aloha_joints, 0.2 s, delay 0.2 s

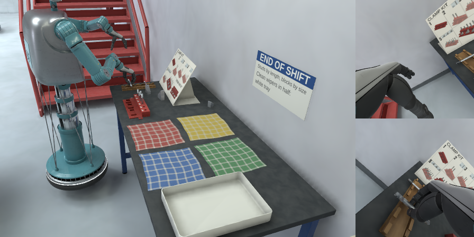R joints 28 22 -56 105 -6 -86 72, 451 -121 48, 5 -1 -100, 96 -26 5, 8, tips 15 36 124, 21 58 125, 5 59 125. L joints 70 31 -69 118 38 -97 73, 473 98 249, 0 0 -100, -100 0 0, 96, tips 15 12 123, 21 -106 124, 4 -106 125. Torso joints 395. Base. Camera -324 -1927 834, 49 72 -49, 84 -55 2
[1.217, 0.547, -1.202, 2.051, 0.669, -1.696, 1.268, 1.00, 0.015, 0.012, 0.123, 0.021, -0.106, 0.124, 0.004, -0.106, 0.125, 0.482, 0.390, -0.975, 1.826, -0.101, -1.504, 1.248, 0.08, 0.015, 0.036, 0.124, 0.021, 0.058, 0.125, 0.005, 0.059, 0.125, 0.395, 0.000, 0.000, 0.000]

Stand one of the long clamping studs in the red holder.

[1.218, 0.546, -1.201, 2.053, 0.669, -1.698, 1.269, 1.00, 0.015, 0.012, 0.123, 0.021, -0.106, 0.124, 0.004, -0.106, 0.125, 0.499, 0.441, -0.931, 1.970, -0.048, -1.594, 1.242, 0.00, 0.016, 0.044, 0.122, 0.021, 0.053, 0.123, 0.005, 0.057, 0.124, 0.395, 0.000, 0.000, 0.000]
